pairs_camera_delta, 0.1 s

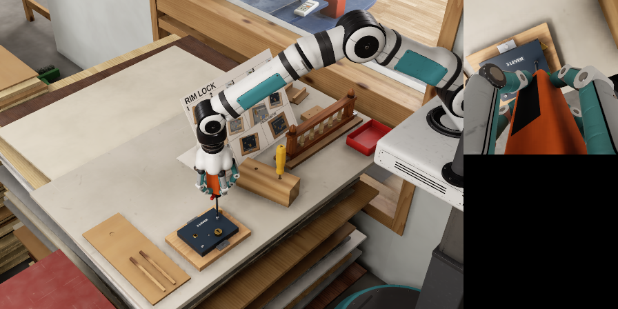R -41 84 1651, 5 70 71, 85 34 -40, 36, tips 0 -29 147, 27 -8 146, 9 22 144, -11 24 145, -24 -6 145. Base. Camera 1303, 0 -77 -64

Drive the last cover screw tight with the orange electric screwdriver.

position x=+3 y=+8 z=+7 rotation rx=-0.1 ry=+0.3 rz=-0.4 grip=-15 thumb thumb_x=+1 thumb_y=+27 thumb_z=-15 index index_x=-34 index_y=+10 index_z=-21 middle middle_x=-12 middle_y=-26 middle_z=-17 ring ring_x=+15 ring_y=-28 ring_z=-20 little little_x=+30 little_y=+8 little_z=-19 | base forward=+0 left=+0 turn_left=+0.0
